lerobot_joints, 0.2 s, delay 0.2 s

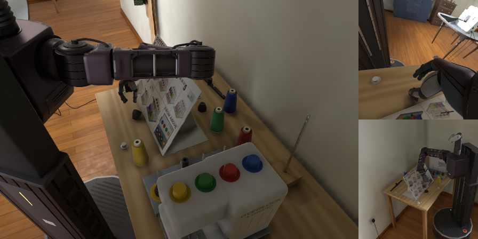R joints 77 65 -103 127 102 -58 -31, 278 -150 128, -32 -15 -93, -1 99 -16, 28, tips 13 19 105, 21 58 107, 6 60 106, -8 34 55, -18 33 49. Torso joints 636. Base. Camera -359 -572 769, 66 23 -72, 30 -95 -2
{"j1.pos": 77.3, "j2.pos": 65.4, "j3.pos": -102.9, "j4.pos": 127.0, "j5.pos": 101.8, "j6.pos": -57.7, "j7.pos": -31.1, "grip.pos": 35, "thumb_x.pos": 12.7, "thumb_y.pos": 18.7, "thumb_z.pos": 105.3, "index_x.pos": 21.5, "index_y.pos": 58.0, "index_z.pos": 106.6, "middle_x.pos": 6.2, "middle_y.pos": 60.5, "middle_z.pos": 106.1, "ring_x.pos": -8.0, "ring_y.pos": 34.0, "ring_z.pos": 54.8, "little_x.pos": -17.7, "little_y.pos": 33.2, "little_z.pos": 49.1, "t1.pos": 635.9, "forward.pos": 0.0, "left.pos": 0.0, "turn_left.pos": 0.0}

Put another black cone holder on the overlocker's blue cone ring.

{"j1.pos": 72.5, "j2.pos": 69.8, "j3.pos": -102.9, "j4.pos": 129.0, "j5.pos": 88.0, "j6.pos": -45.5, "j7.pos": -36.3, "grip.pos": 63, "thumb_x.pos": 12.7, "thumb_y.pos": 7.3, "thumb_z.pos": 104.7, "index_x.pos": 20.8, "index_y.pos": 70.5, "index_z.pos": 105.3, "middle_x.pos": 5.6, "middle_y.pos": 71.1, "middle_z.pos": 105.0, "ring_x.pos": -8.0, "ring_y.pos": 34.1, "ring_z.pos": 55.0, "little_x.pos": -17.6, "little_y.pos": 33.2, "little_z.pos": 49.7, "t1.pos": 635.9, "forward.pos": 0.0, "left.pos": 0.0, "turn_left.pos": 0.0}
